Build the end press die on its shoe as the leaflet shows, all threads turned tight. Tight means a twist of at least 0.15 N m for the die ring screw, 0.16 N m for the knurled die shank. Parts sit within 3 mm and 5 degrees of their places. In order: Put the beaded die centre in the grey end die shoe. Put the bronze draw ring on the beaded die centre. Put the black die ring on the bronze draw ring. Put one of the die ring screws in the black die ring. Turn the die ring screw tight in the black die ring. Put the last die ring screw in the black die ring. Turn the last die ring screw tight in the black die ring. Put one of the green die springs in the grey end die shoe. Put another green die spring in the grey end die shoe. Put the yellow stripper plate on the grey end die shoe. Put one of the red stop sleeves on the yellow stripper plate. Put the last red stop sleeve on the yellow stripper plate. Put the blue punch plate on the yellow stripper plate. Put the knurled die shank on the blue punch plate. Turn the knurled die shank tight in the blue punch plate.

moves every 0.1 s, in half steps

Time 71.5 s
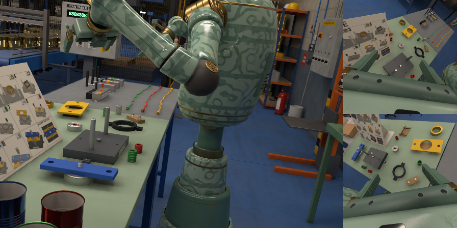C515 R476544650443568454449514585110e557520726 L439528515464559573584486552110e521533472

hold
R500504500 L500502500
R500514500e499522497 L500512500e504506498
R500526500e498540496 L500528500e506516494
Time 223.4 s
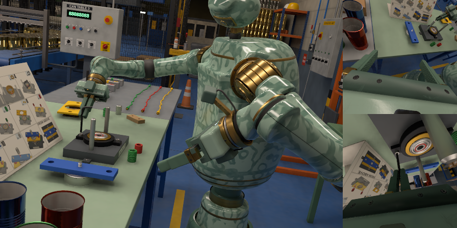C515 R433592548487573433598500480005e482556645 L508566421434559546548486587110e603566425

R503482499499490502500
R508474498501478503500
R516476496502460504500
R526482495501448505500
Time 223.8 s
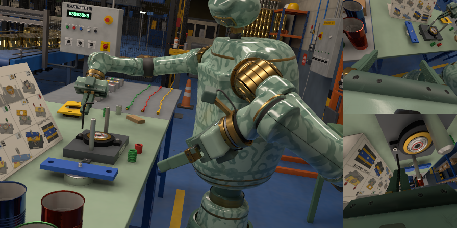C515 R434588548494573432600501493005e480554643 L508566421434559546548486587110e603566425

R532486493500442507500
R534492494500440507500
R534496494498438508500
R534496494498438508500
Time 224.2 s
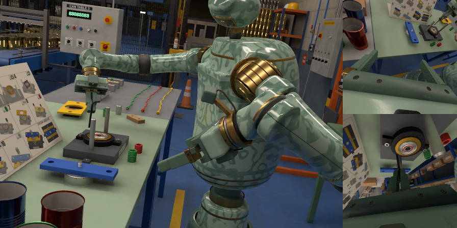C515 R441586547523573436591507540005e476551637 L508566421434559546548486587110e603566425

R534498497498438508500
R534498497498438508500
R534500497496438507500
R532500498494438506500
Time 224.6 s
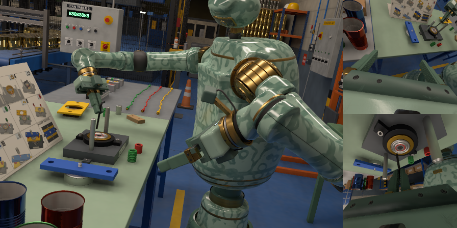C515 R449586546546574450563513577005e471546629 L508566421434559546548486587110e603566425

R531500500494438506500
R531500500495438504500
R532502501493438503500
R531504500493440503500
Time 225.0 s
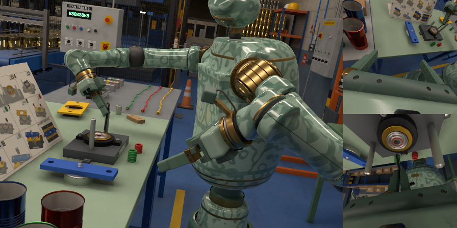C515 R455586546562573472522518596005e467541618 L508566421434559546548486587110e603566425

R530504501492440502500
R527506502493438500500
R524508503493438500500
R522510502493440500500
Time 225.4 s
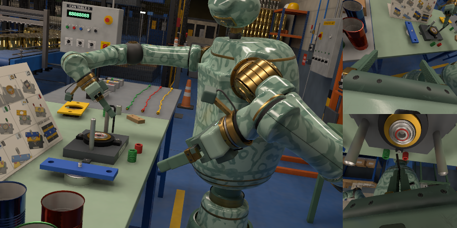C515 R460587546568573495483523596005e465536606 L508566421434559546548486587110e603566425

R517512503494446499500
R511514504495458497500
R508516502497474498500
R504514500497486501500
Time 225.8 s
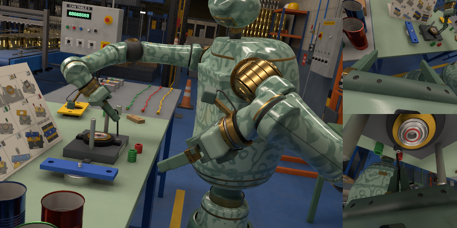C515 R464591547567572517450527582005e465534597 L508566421434559546548486587110e603566425

hold
hold
hold
R501504503502500497500
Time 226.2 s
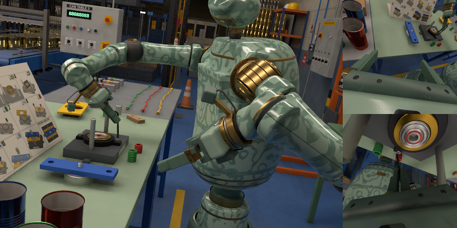C515 R464592547567573518448528581005e465534596 L508566421434559546548486587110e603566425

R501510503503498495500
R502510501
R502508501
R500506504500500500500
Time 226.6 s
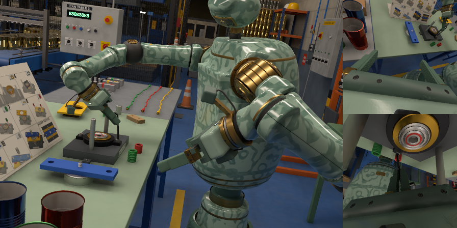C515 R464593547568571519448528581005e465535595 L508566421434559546548486587110e603566425

R499506506
R496506507
R496506507503500502500
R502504501512504507500
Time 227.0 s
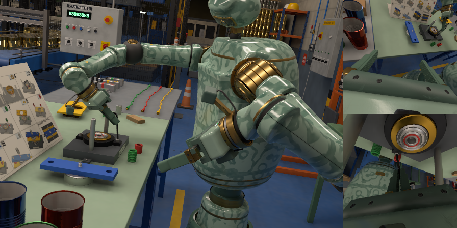C515 R463593548569570519449529581005e465535595 L508566421434559546548486587110e603566425

R506502494521508512500
R508504491524512514500
R508504491524516514500
R508504491522522513500
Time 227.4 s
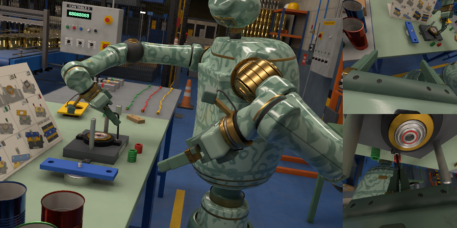C515 R465593546564572525454511588005e466534592 L508566421434559546548486587110e603566425

R507504492520528510500
R505500496511530504500
R503500499504532500500
R499500502501532498500
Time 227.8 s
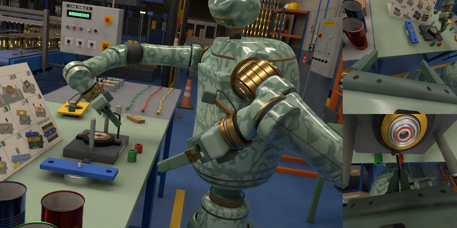C515 R466594544565573520471500596005e465536595 L508566421434559546548486587110e603566425

R499500502502532497500
R499500502501534498500
R499500502501534498500
R499500502501534498500
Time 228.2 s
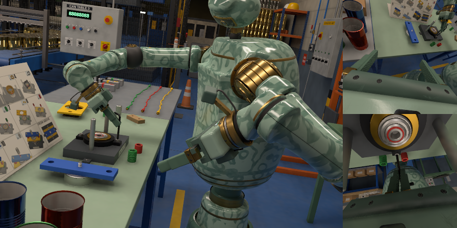C515 R466594544570572502497500600005e465540603 L508566421434559546548486587110e603566425

R499500502500532500500
R496500502500534500500
R496500502500532500500e508528545
R496500502501522503500
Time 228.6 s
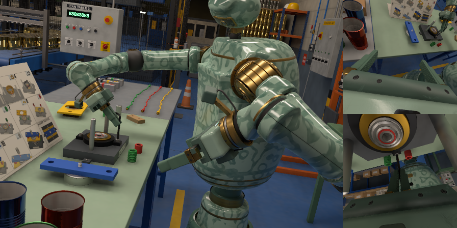C515 R466594544569571487519500598005e467545612 L508566421434559546548486587110e603566425

R496500502501510503500
hold
hold
R497500501499512502500
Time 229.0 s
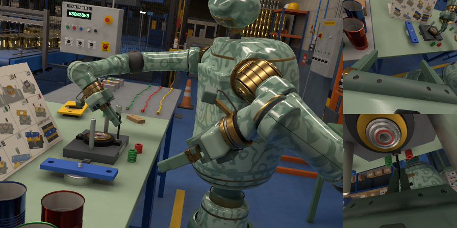C515 R466594544569571485522499597005e467546614 L508566421434559546548486587110e603566425

R497500501501522503500
R498502503501526503500
R496500502499524502500
R496500502499516502500
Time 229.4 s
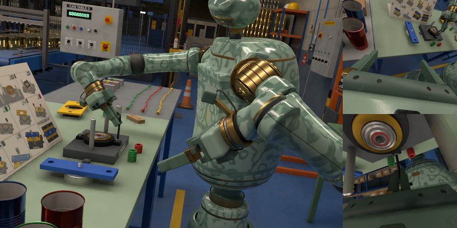C515 R466594544566571476535499594005e469549619 L508566421434559546548486587110e603566425

hold
hold
R496500502499490502500
R496500502499476502500
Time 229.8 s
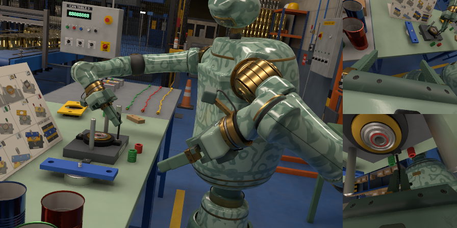C515 R466594544566570474537499593005e468549619 L508566421434559546548486587110e603566425

R496498502499474502500
R497496501501478503500
R497494501501480503500
R497490501501482503500
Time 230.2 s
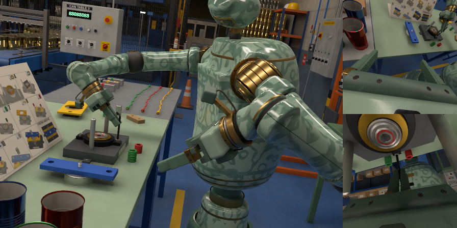C515 R465594544570571487519500598005e467546612 L508566421434559546548486587110e603566425

R499488502500484500500
R501488503500486500500
hold
hold
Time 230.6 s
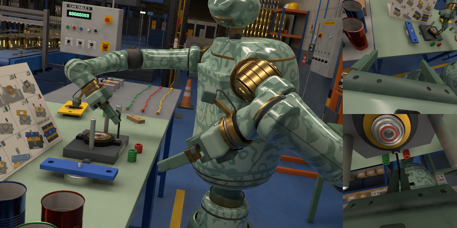C515 R465592545570571493510500600005e466543609 L508566421434559546548486587110e603566425

R500500500
hold
R500496500
R496480502499500502500
R489464507499500506500
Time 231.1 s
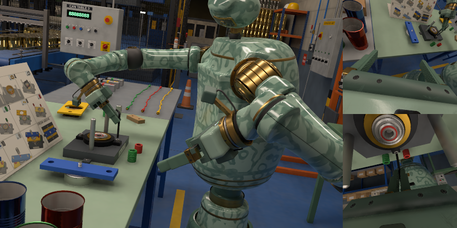C515 R465590545570571494509500600005e466542609 L508566421434559546548486587110e603566425

R464464518498504520500
R437476532498506534500
R413494544498508543500
R400508550497508547500
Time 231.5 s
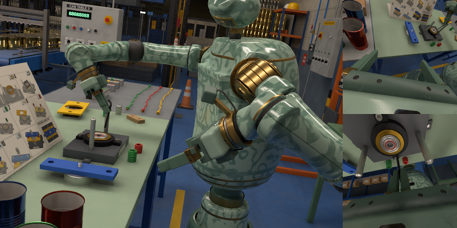C515 R455585549556582491512503599005e466535615 L508566421434559546548486587110e603566425

R395514551498508550500
R392518552499508553500
R392518552499510553500
R392520552499510553500
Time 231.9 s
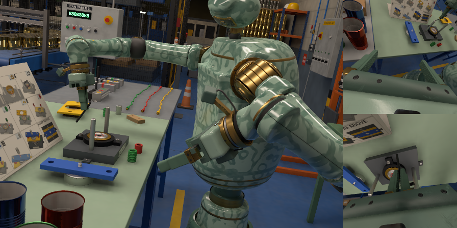C515 R429589562517598486517511598005e468533624 L508566421434559546548486587110e603566425

R392522552501510554500
R394524553501508554500
R394524553501508554500
R394524553501510554500
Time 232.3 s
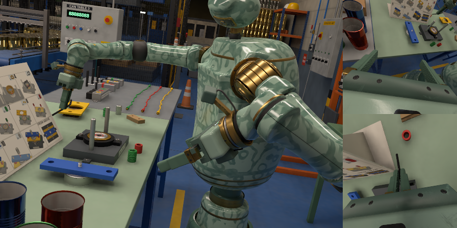C515 R406594573478597487517517597005e470537631 L508566421434559546548486587110e603566425

R395526551501510554500
R396528550501508554500
R398530551502508552500
R401534548502510552500
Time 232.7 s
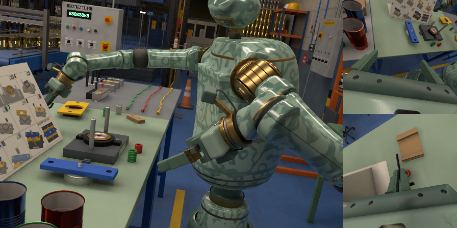C515 R384600584443582490516523596005e472545633 L508566421434559546548486587110e603566425

R416542539503508546500
R434548528502506536500
R459544515501502522500
R481534505
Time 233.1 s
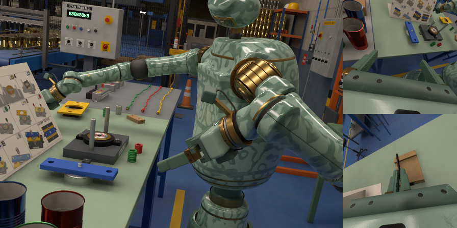C515 R369609590424565493514526596005e473556628 L508566421434559546548486587110e603566425

R495518501
hold
hold
hold
R494510499
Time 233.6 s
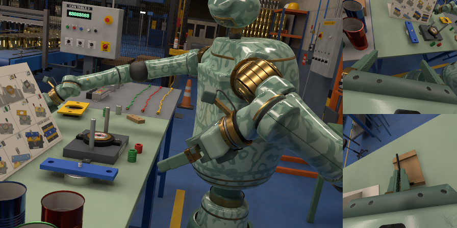C515 R368611591424564494514526596005e473557626 L508566421434559546548486587110e603566425

R486518496
R489520496
R497514498500502500500
R502508501
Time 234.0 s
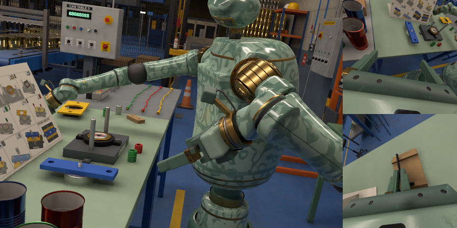C515 R366615590424564494514526596005e472559622 L508566421434559546548486587110e603566425

R502504501
hold
hold
R502504501500500500510
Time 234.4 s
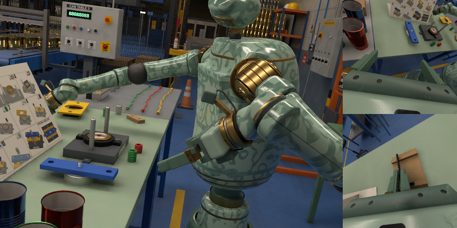C515 R366615590424564494514526596005e472559621 L508566421434559546548486587110e603566425

hold
hold
hold
hold
hold
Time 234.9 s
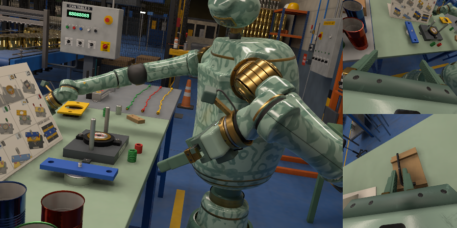C515 R366615590424564494514526596015e472559621 L508566421434559546548486587110e603566425

R509480501
R522462499500498500500
R538456490499492497500
R555460477501484494500
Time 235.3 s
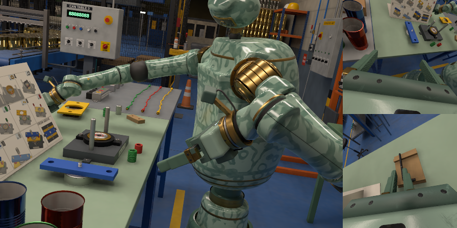C515 R371609589424565492512526596015e473556629 L508566421434559546548486587110e603566425

R576464462504474489500
R591466452505468487500
R601468448506464485500
R603470445507464484500
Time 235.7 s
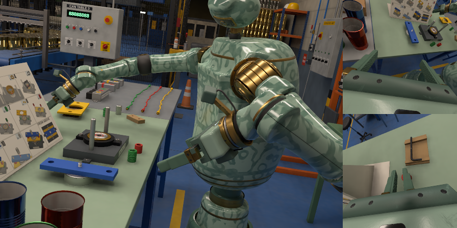C515 R389602580433571480493522597015e477550641 L508566421434559546548486587110e603566425

R601474444509464485500
R601474444508462486500e507466520
R603476445508462486500e503464514
R604476443510464487500
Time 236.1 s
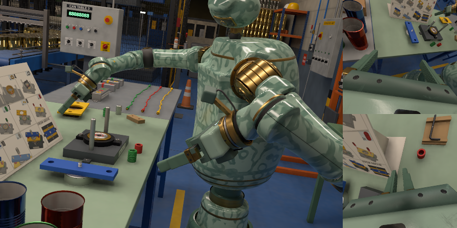C515 R410596568447579468470517594015e479543646 L508566421434559546548486587110e603566425

R603478445512464488500
R603482445513462489500
R604486443513462489500
R604488443513462489500
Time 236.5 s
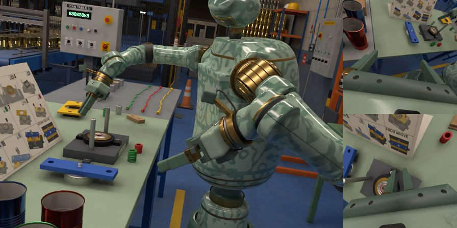C515 R429593558460584464450512586015e478538645 L508566421434559546548486587110e603566425

R604492443514464492500
R604498443516464493500
R602504442516462493500e472478446
R601510444515462495500
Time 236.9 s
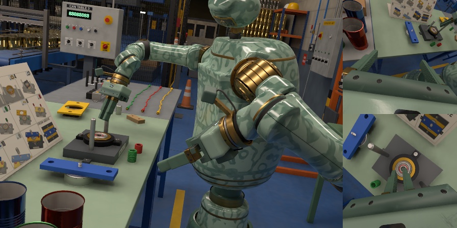C515 R451592546474590465429507570015e473534636 L508566421434559546548486587110e603566425

R600514445515464498500
R599518447515466498500
R588524450513470498500
R572530457510478499500
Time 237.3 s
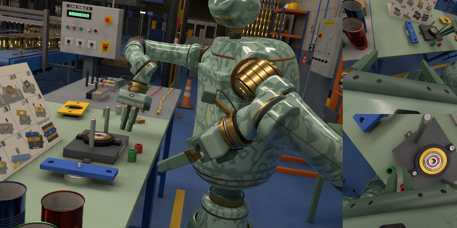C515 R474596533485594471412501548015e467533620 L508566421434559546548486587110e603566425

R549530473505488499500
R525526485
R510516494
hold
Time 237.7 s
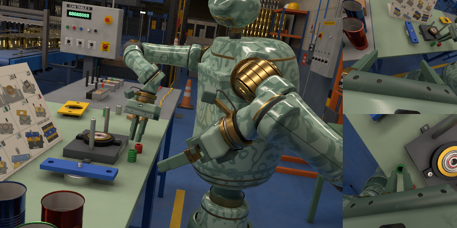C515 R481601529487595472410500543015e466536612 L508566421434559546548486587110e603566425

hold
R500500500500500500535
hold
hold
hold
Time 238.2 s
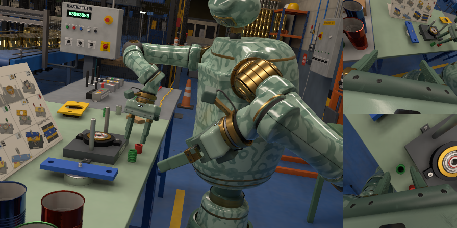C515 R481602529487595472410500543050e466536612 L508566421434559546548486587110e603566425

R500500500
R500516500
R500534500
R498540499
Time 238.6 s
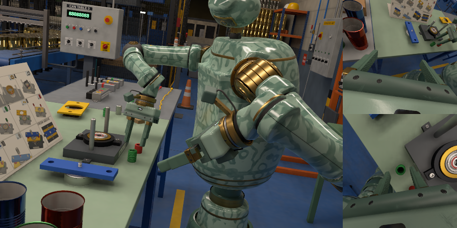C515 R481605529487595472410500543050e466538612 L508566421434559546548486587110e603566425

R499536497
R499530497
R499524497
R499514497
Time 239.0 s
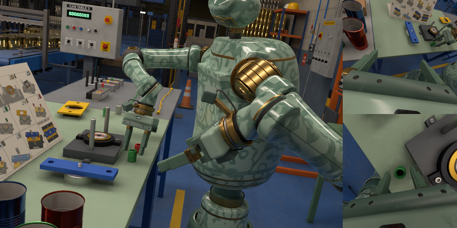C515 R481612528487595472410500543050e466543611 L508566421434559546548486587110e603566425

hold
hold
hold
R500498500498500499460
R500500500498500499460
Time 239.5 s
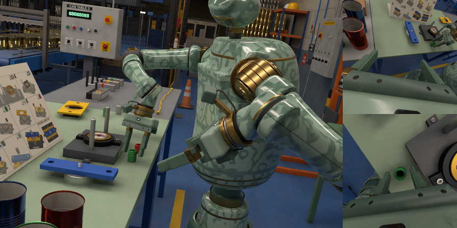C515 R481613528487595472410500543050e466544611 L508566421434559546548486587110e603566425

R501500503500500500460
R501500503500500500490
R500500500500500500490
R500500500500500500490
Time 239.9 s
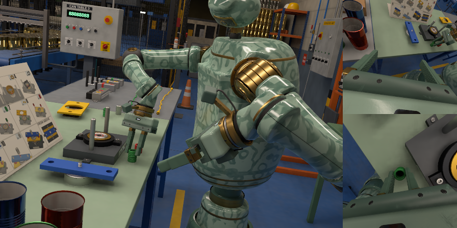C515 R481613528487595472410501543028e466544611 L508566421434559546548486587110e603566425

R500488500
R499466502
R492442509500508500500
R483426525500518500500
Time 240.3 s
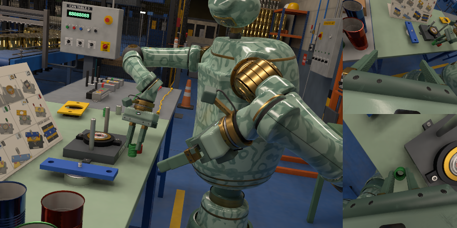C515 R480606529486595472411501545028e466540613 L508566421434559546548486587110e603566425

R471418541500526500500
R458420554500530500500
R450424564500532500500
R448430567500532500500e524450570
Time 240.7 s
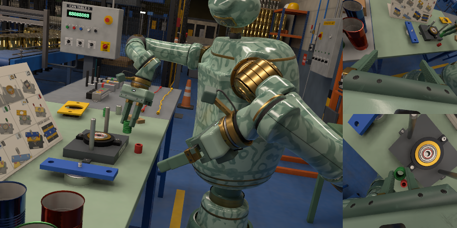C515 R472589540481595475422501563028e468529625 L508566421434559546548486587110e603566425

R446434570502532501500
R444436574502530501500
R443442576500530500500
R444450574500530500500
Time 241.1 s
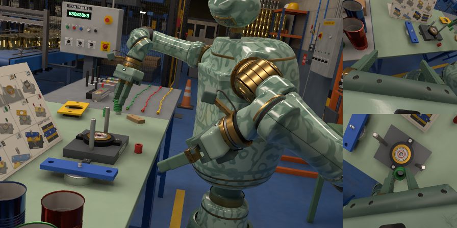C515 R460576555476595480438501579028e475521639 L508566421434559546548486587110e603566425

R451470566500526500500
R462494552502520501500
R475514534502514501500
R485524517
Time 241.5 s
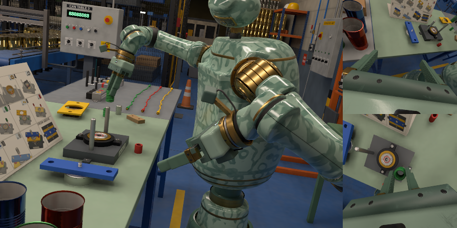C515 R452573566473595484450501587028e480521647 L508566421434559546548486587110e603566425

R494522506
hold
hold
hold
